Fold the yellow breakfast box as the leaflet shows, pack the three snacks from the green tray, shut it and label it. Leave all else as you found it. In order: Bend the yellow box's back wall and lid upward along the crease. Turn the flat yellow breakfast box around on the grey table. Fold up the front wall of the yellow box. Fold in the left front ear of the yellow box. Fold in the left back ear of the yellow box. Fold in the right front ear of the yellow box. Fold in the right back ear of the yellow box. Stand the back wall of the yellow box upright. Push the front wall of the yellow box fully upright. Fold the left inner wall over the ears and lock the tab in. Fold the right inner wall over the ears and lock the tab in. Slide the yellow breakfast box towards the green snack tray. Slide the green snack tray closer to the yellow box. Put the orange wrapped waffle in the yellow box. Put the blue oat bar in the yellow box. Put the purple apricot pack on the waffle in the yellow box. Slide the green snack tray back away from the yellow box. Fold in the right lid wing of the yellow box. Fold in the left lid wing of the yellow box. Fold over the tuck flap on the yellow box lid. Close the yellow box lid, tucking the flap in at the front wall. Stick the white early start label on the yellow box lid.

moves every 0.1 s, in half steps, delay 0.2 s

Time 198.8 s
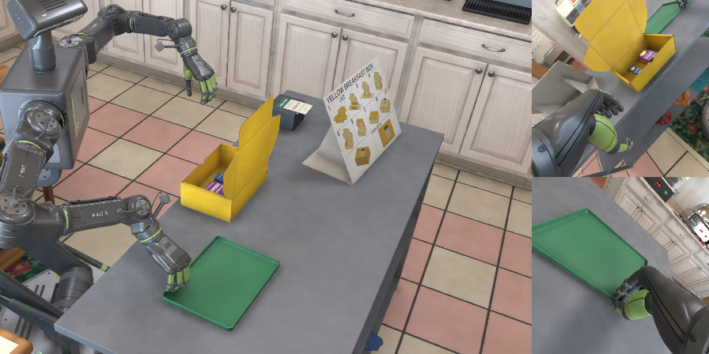C536 R468786517500600499589500454000t515539624i521552625m504553625r487552622l472550609e388715484 L466747692500600500425500566052t515487624i521420626m504420625r488419621l473417610e387711750

hold
hold
R504502500
R512500505
R526500509500498500500
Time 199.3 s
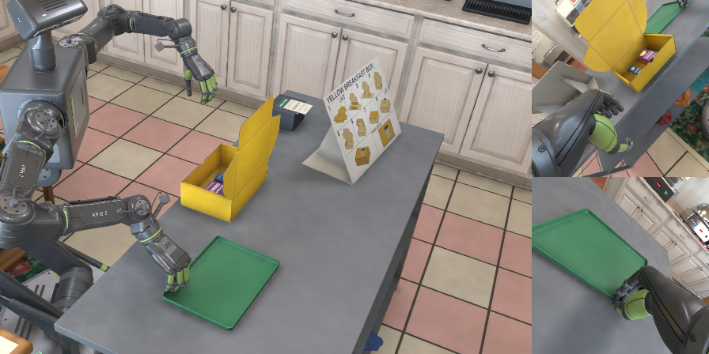C536 R468786517500600500589500454000t515539624i520552625m504553625r488552622l472550609e388714484 L466747692500600500425500566052t515487624i521420626m504420625r488419621l473417610e387711750

R537500512
R549500515500496500500
R561500517500496500500
R567500520500496500500
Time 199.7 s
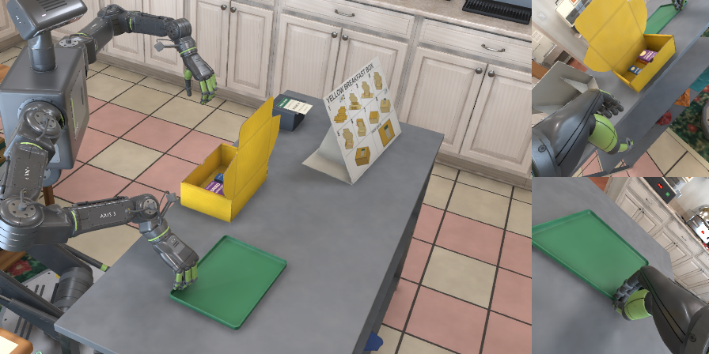C536 R474786519500600500590500455000t515538624i520551625m504552624r488551622l472550609e393717485 L465747692500600500425500566052t515487624i521420626m504420625r488419621l473417610e387711750

R569500522500494500500
R569498522500494500500
R569498522500494500500
R569498522
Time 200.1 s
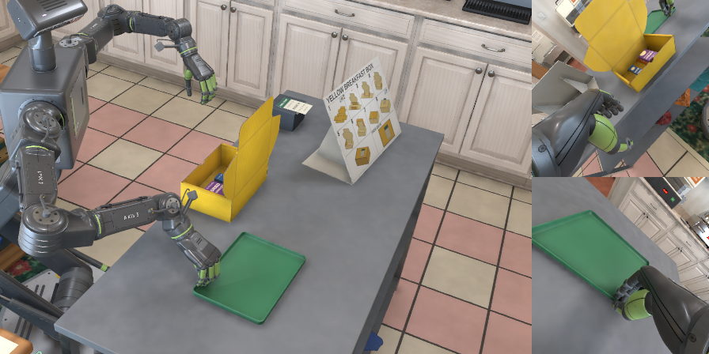C536 R490786524500600500591500459000t515539624i520552625m504552624r488551622l472550609e407725489 L466747692500600500425500566052t515487624i521420626m504420625r488419621l473417610e387711750

R567498522498496498500
R567498522498494498500
R567500522500494500500e556508535
R567500522500494500500
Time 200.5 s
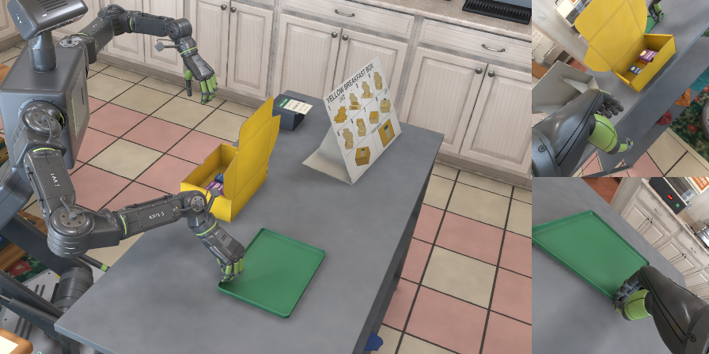C536 R505786528500600500593500463000t515539624i520552626m504552624r488551622l472550609e418729496 L466747692500600500425500566052t515487624i521420626m504420625r488419621l473417610e387711750

R565498521
R565498521500496500500
R567500522500494500500
R567500520500494498500
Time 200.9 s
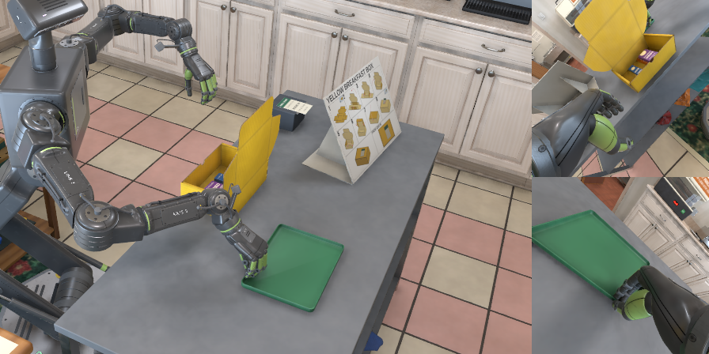C536 R519786533499600500594501466000t515539624i520552626m504552624r488551622l472550609e430731505 L466747692500600500425500566052t515487624i521420626m504420625r488419621l473417610e387711750

R565500521498494498500
R559500519
R551500517500496500500
R541500512500496500500
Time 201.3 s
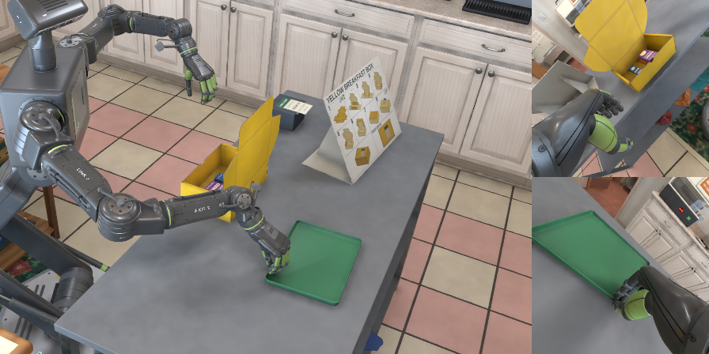C536 R533786538500600500595500470000t515539624i520552625m504552624r488551622l472550609e440732516 L466747692500600500425500566052t515487624i521420626m504420625r488419621l473417610e387711750

R530500508
R516500505
R506500500
hold
